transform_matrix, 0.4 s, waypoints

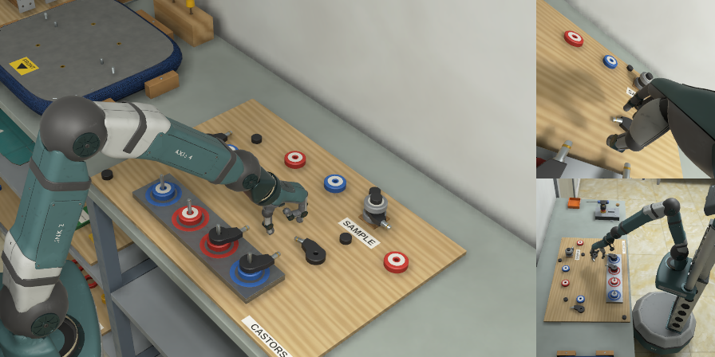R 556 165 75, -2 5 -100, 98 22 -1, 34, tips 15 13 124, 15 81 126, 6 43 75. Base. Camera 174 -992 1264, 22 72 -66, 96 -29 0
matrix: -0.219 0.976 -0.017 0.556 0.975 0.219 0.046 0.165 0.049 -0.006 -0.999 0.075; gripper: 0.034; thumb: 0.015 0.013 0.124; index: 0.015 0.081 0.126; middle: 0.006 0.043 0.075
base: 0.000 0.000 0.000

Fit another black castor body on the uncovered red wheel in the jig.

matrix: -0.053 0.999 -0.005 0.606 0.995 0.053 0.083 0.110 0.084 0.000 -0.997 0.053; gripper: 0.035; thumb: 0.015 0.012 0.124; index: 0.015 0.082 0.126; middle: 0.006 0.043 0.074
base: 0.000 0.000 -0.001
